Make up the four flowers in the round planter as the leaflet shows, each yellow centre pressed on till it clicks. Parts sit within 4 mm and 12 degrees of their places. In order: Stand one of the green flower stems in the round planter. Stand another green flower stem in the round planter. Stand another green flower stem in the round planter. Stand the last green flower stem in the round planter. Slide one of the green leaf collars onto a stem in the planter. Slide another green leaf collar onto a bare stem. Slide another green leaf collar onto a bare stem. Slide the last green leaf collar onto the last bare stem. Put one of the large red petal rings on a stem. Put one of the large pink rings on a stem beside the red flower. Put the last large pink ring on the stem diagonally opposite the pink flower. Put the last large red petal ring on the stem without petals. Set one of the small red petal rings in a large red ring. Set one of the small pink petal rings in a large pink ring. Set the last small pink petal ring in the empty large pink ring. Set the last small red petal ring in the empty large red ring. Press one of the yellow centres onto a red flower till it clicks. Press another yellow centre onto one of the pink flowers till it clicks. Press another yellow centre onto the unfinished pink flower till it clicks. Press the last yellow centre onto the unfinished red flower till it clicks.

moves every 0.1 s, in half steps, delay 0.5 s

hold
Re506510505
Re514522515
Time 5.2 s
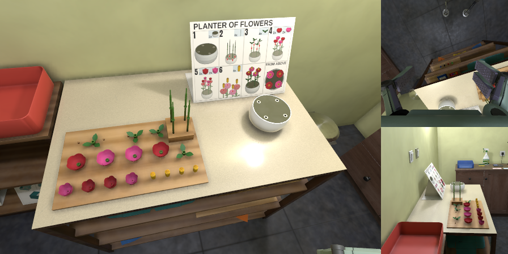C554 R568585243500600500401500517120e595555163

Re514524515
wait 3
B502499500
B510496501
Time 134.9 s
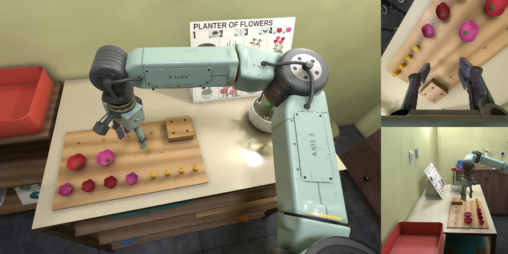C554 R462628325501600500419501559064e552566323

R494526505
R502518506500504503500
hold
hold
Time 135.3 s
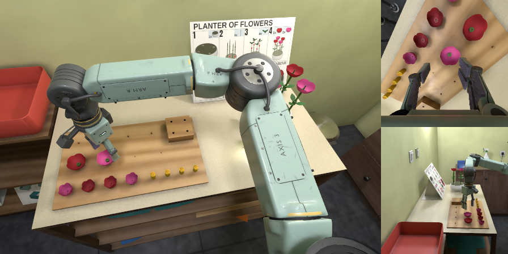C554 R443635320501600500424501565064e532570323

hold
hold
hold
hold
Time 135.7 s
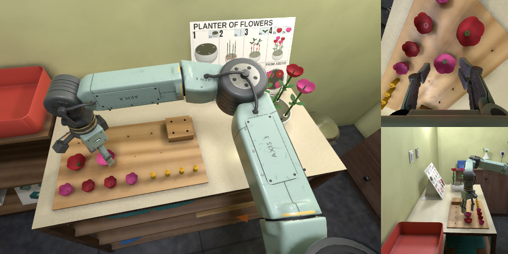C554 R440641320500600500427500568064e530573323

R501500502
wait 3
R500512500
R500524500500502500500
R500528500500504500500
R498524501500504500500
R500514500
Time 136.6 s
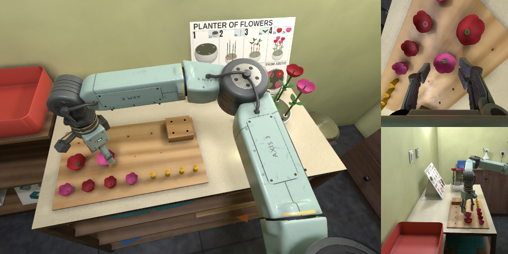C554 R440641320500600500427500569064e530573324

R500506500
hold
hold
R500500500500500500482
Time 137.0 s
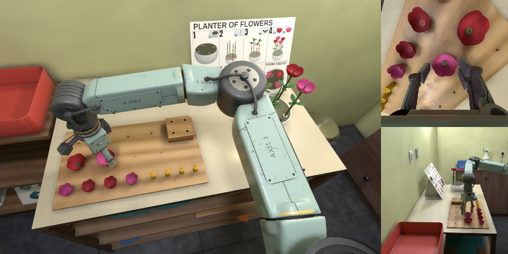C554 R440646320500600500429500570064e530575324

hold
hold
hold
hold
hold
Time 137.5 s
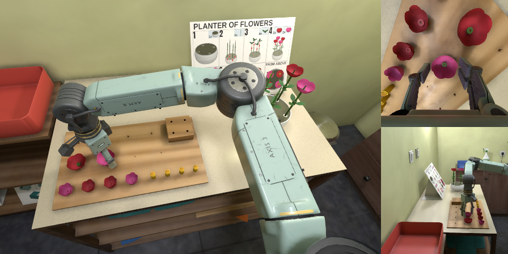C554 R440647320500600500429500570064e530575324

R500494500
R500484500500500500494
R509474506
R526468511
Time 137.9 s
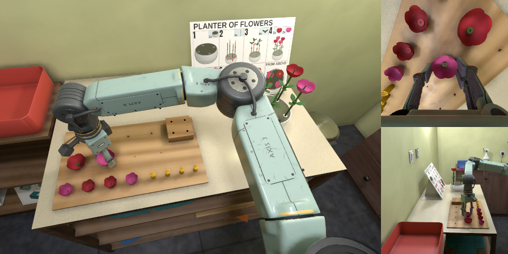C554 R440647320500600500429500570051e530575324

R547464520
R570456530
R587450540
R595450541
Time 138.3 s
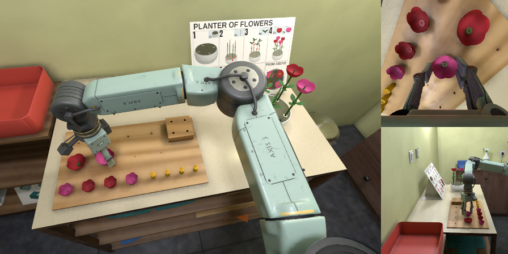C554 R440645320500600500429500570051e530575324

R597450543
R597452543
R597454543
R595454541
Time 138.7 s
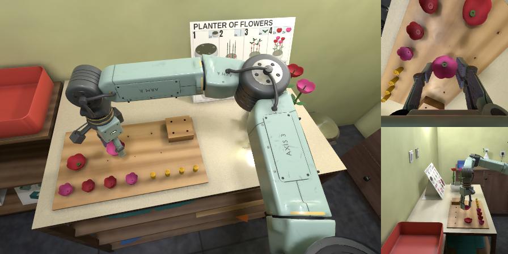C554 R451637326499600500429499570051e540570324

R598452542499502498500
R597452543
R597452543
R594454542
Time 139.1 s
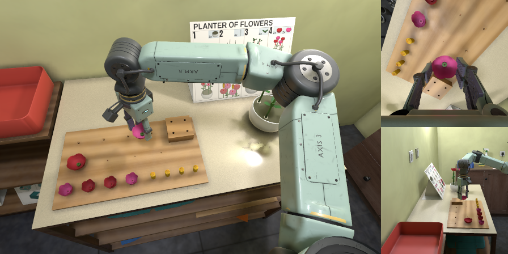C554 R471626335499600500429499570051e559565322

R597454543
R598454544
R597454543
R597454543
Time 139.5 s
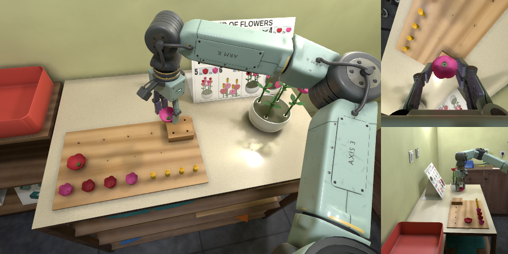C554 R492616344499600500429500571051e576562317

R597458543
R598462544
R601464545
R599468543
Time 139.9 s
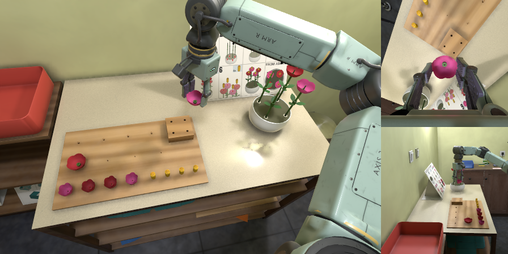C554 R512606353499600500429500571051e589560311

R603472545
R605476547
R605480547
R605484547
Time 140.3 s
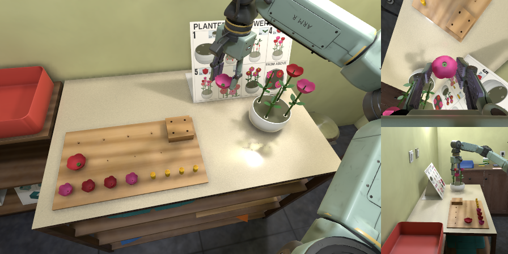C554 R533597362499600499429500571051e598559305

R595490541
R579496536
R560502527
R538506517
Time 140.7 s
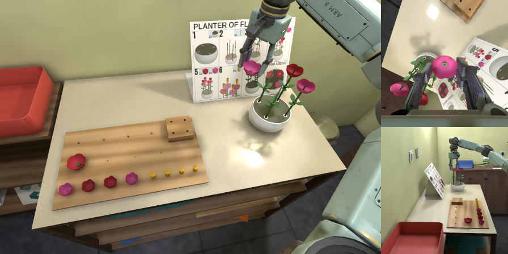C554 R555591372499600499429500571051e602559301

R519508508502502499500
hold
hold
R498500501
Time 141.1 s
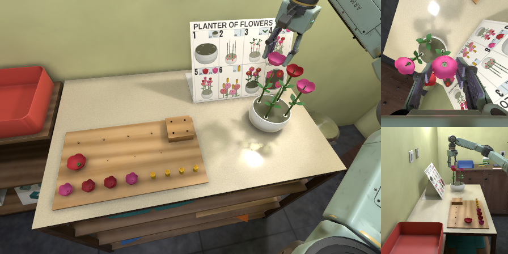C554 R573589380499600499429500571051e603559301

hold
hold
hold
hold
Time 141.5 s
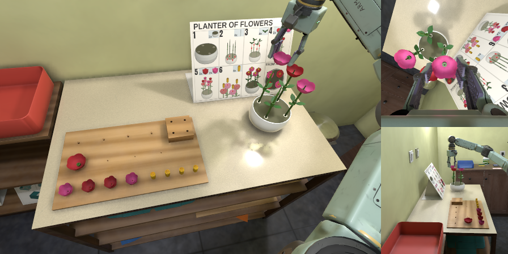C554 R577591382500600500430500572051e603560301

hold
R491504492
R484508485
R481510482
R485510486
R491514492
R498516497
R500516500
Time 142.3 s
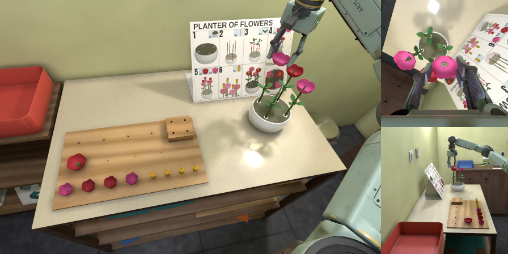C554 R576591381500600500430500571051e603560301

R500514500
R500508500
hold
hold
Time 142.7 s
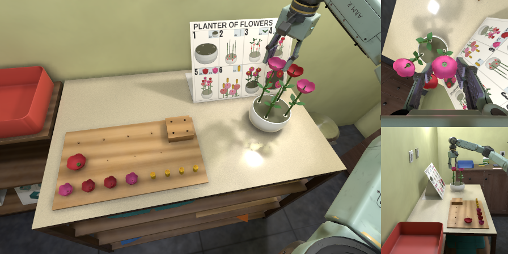C554 R573594378500600500430500571051e605561299

R500512500
R500522500
R500524500
R500518500499500498500
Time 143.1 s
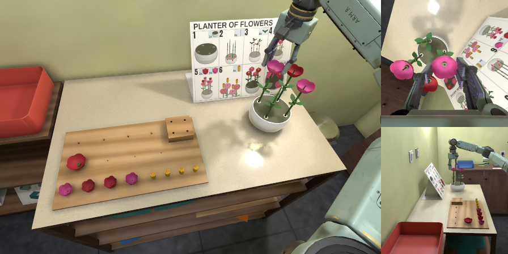C554 R573596378500600500430500572051e606563299

R500510500
hold
hold
R500500500500500500512
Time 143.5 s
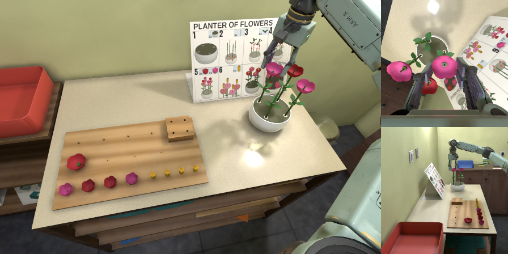C554 R573599379500600500430500572051e607564299

hold
hold
hold
hold
hold
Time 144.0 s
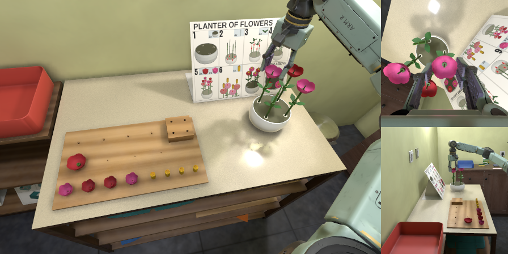C554 R573601379501600499430501572051e607565299

R500498500
R500488500501500502500
R497476500
R486472495501498502500
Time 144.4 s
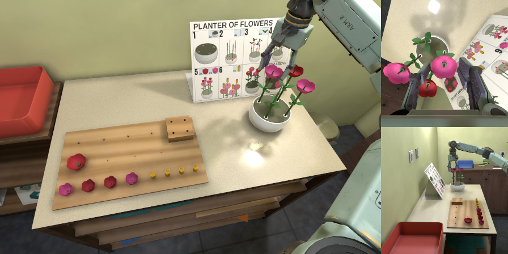C554 R573601379501600499430501572063e607565299

R472478489500496500500
R446490478500494500500
R421502467500490500500
R403512460500488500500
R399520458500488500500
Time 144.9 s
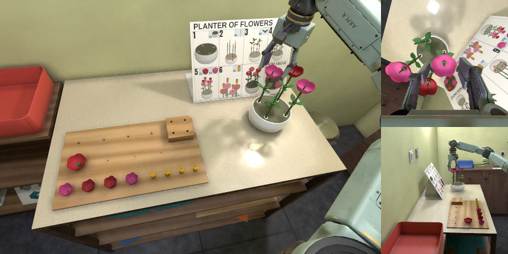C554 R573598379500600500430500572063e607564299

R396526458500488500500
R396528458498488501500
R396528458498490501500
R400528460498490501500
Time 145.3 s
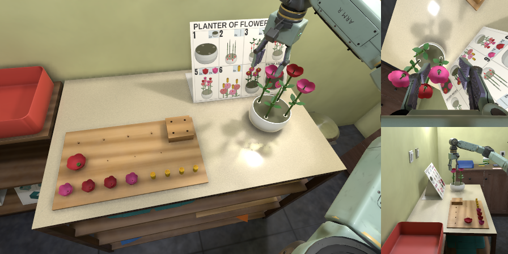C554 R563596374500600500427500568063e606562299

R399528458498488501500e463498527
R396528458498488501500
R397526459500488500500
R396528458501488502500
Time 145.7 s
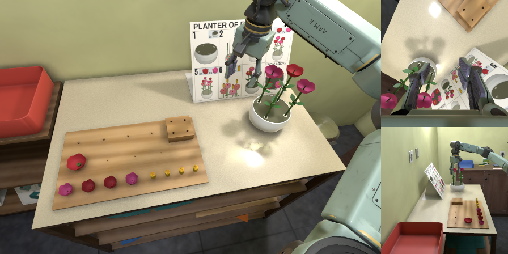C554 R541601365500600500421500561063e602563303

R398528456501488502500
R400528460500490503500
R397528459498490501500
R397528459498488501500
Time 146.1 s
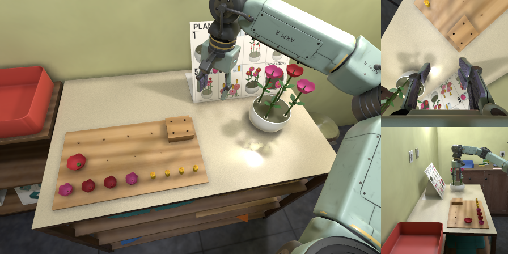C554 R520606356501600500417501555063e595562308

R399526458500488500500
R398528456501488502500
R397528459501488502500
R397528459501488502500
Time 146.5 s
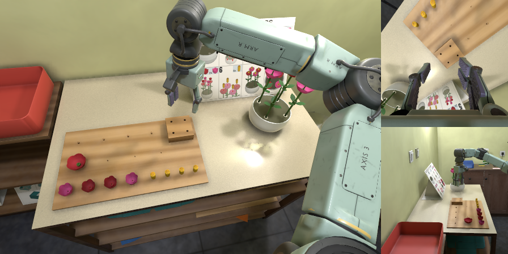C554 R498612347500600500412500548063e582563315

R396528458498490501500
R398528456498490501500
R399528458501488502500
R396528458501488502500
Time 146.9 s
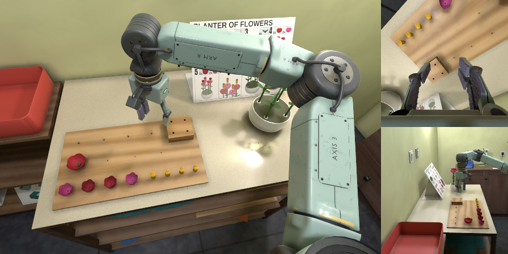C554 R477618338501600500409500540063e565565321

R397530459501488502500
R399532461501488502500
R403534463501488502500
R411536467501488502500
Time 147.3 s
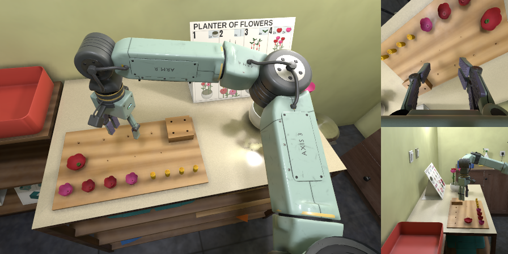C554 R455624329501600499406501533063e545567324

R430536480501488502500
R455536493501490502500
R480530503500492503500
R495522506500494503500
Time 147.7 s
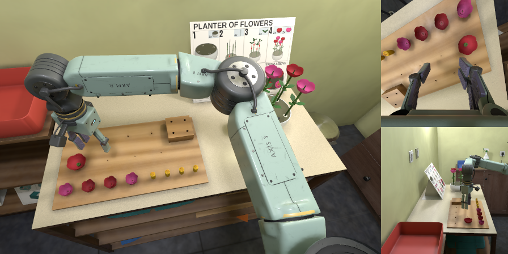C554 R434630320501600500403501525063e524571322

R500512507
hold
hold
hold
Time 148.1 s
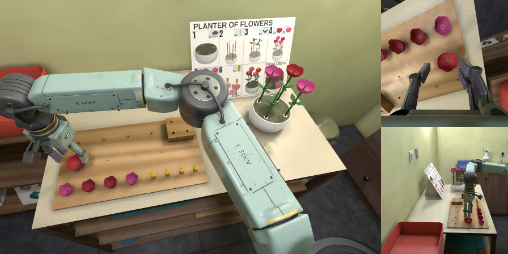C554 R419638315501600500401501517063e509577317

R500512500
R500524500
R500530500
R498524501
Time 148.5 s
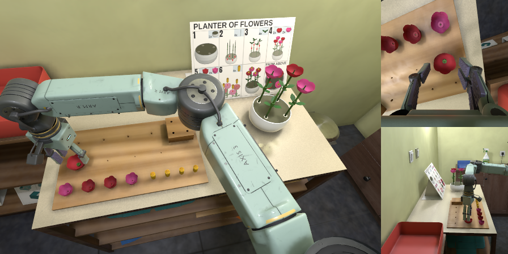C554 R418641316500600500401500514063e509578317

R500514500
R501506502
hold
R500500500
hold
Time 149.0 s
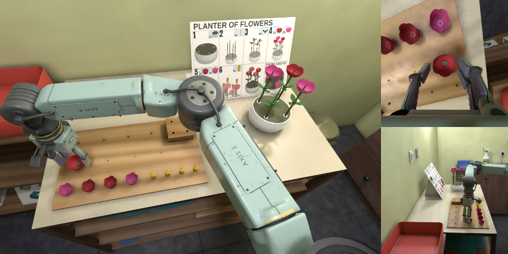C554 R418645316500600500401500514063e509580318

hold
hold
hold
hold
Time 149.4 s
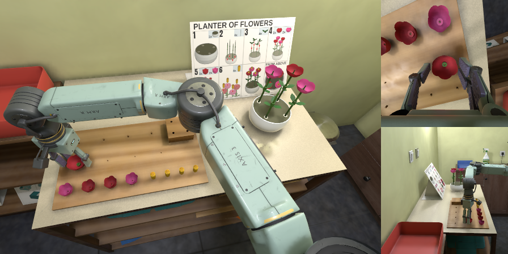C554 R418647316500600500401500514063e509581318

R499500498500500500482
hold
R500500500
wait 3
R500494500
R500484500
R510476503
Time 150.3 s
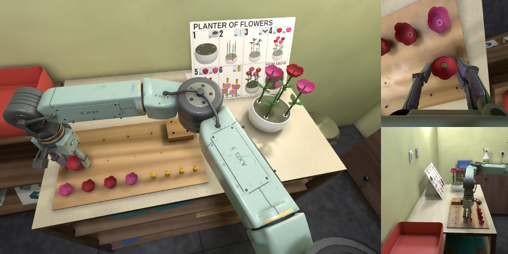C554 R418647316500600500401500514052e509581318

R528474507
R552470516
R575464524
R594460530
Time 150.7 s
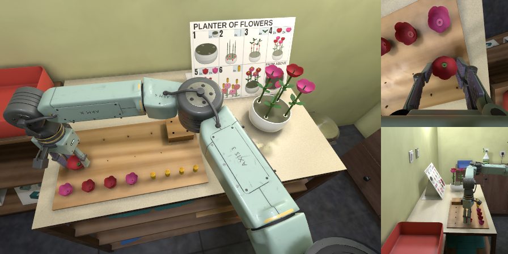C554 R418647316500600500401500514051e509581318

R603462528
R605462531
R605464531
R607464533
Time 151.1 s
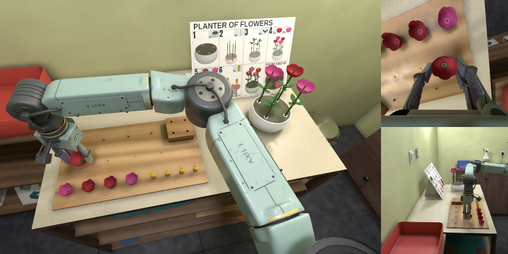C554 R424641318499600500401499514051e515578320

R605464531
R607464530
R608464532
R607464533499502498500
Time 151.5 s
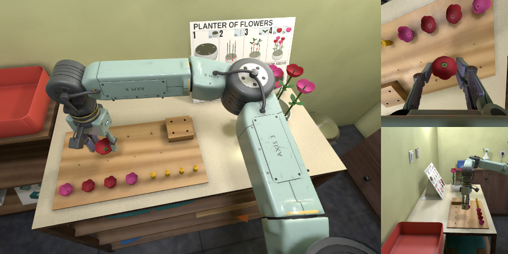C554 R445633324499600500401499514051e536572324

R609464533
R608464532
R605464531
R604464532
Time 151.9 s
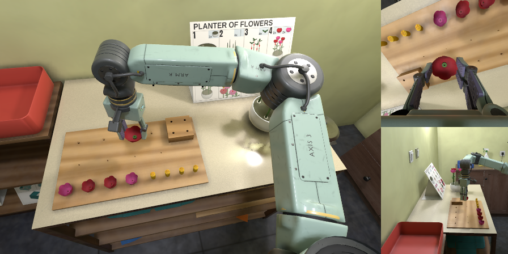C554 R467625331499600500401499514051e558569324

R607464533
R605466531
R605466531
R605464531
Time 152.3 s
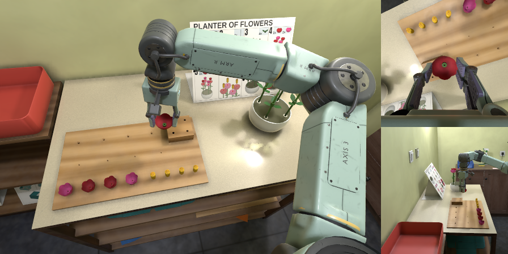C554 R490618338499600500401499515051e578566318

R605464531
R607464533500502497500
R608464532
R607464533e536488458
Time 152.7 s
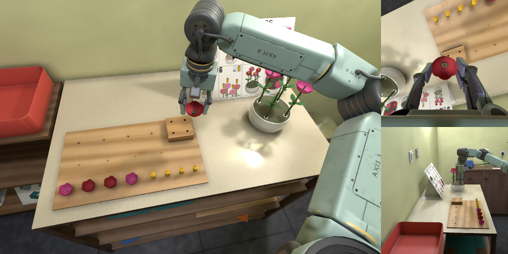C554 R512610345499600500401499515051e594566310

R607464533e529466451
R605466531e522464456
R603468531e518482467
R596472528
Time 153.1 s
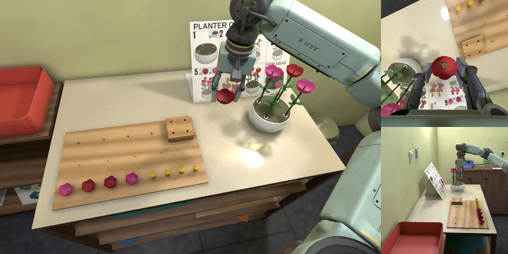C554 R534603351499600500401499515051e605566301

R583478525500502500500
R562486519
R542498513
R520504507
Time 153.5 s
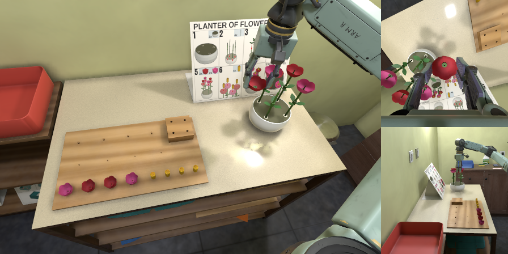C554 R556595358500600500401500516051e612561292

hold
hold
hold
R500500500
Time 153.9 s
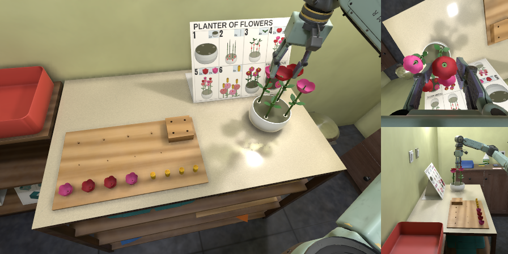C554 R574590364499600500401499516051e614560289

hold
hold
R494504489502500499500
R489508476
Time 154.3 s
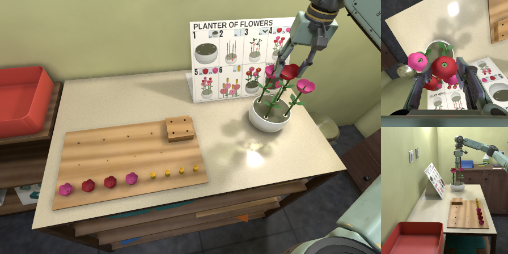C554 R577590365500600500401500516051e615561289

R488510474
R492510479
R494514489
R499516496
R500516500
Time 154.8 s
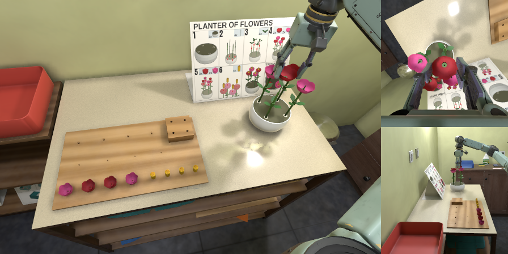C554 R576591363500600501401500516051e615561288

R500514500
hold
hold
R500500500
